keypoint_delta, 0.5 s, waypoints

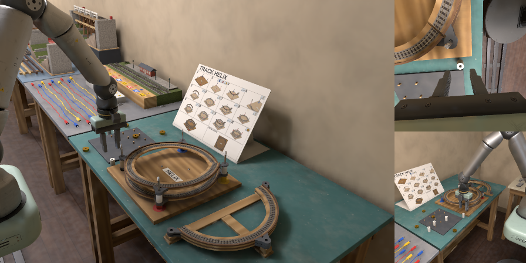R -290 609 1083, 0 100 -1, -80 0 -59, 37. Base. Camera 691, 1 45 89, 100 -3 0

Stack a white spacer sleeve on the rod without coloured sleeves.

R500557500501501500500501501 B500500500
